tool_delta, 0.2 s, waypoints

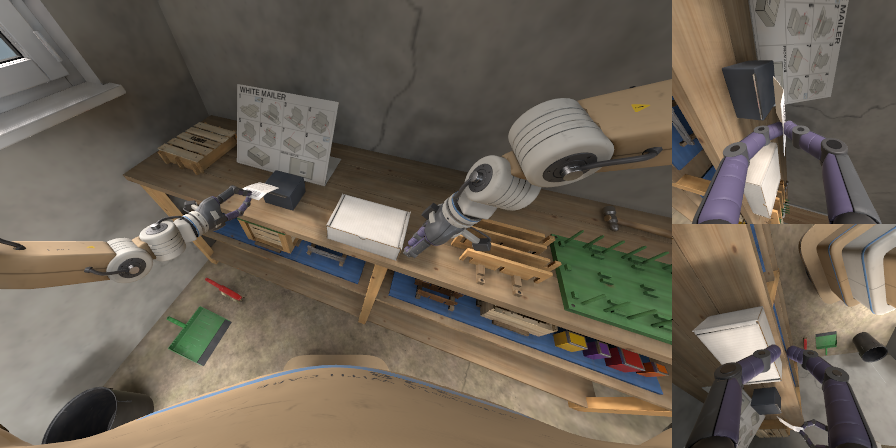R 174 439 277, -24 96 17, -57 0 -82, 6, tips 0 -12 146, 0 11 146. L -258 468 466, 50 24 83, 9 -97 23, 0, tips 0 6 146, 0 -6 145. Base. Head 0 52. Camera 620, 0 79 61, 100 0 0

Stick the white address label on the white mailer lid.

R498497501499499502501t500500500i500500500 L490502503t500488494i500517491 B500500501 E496499
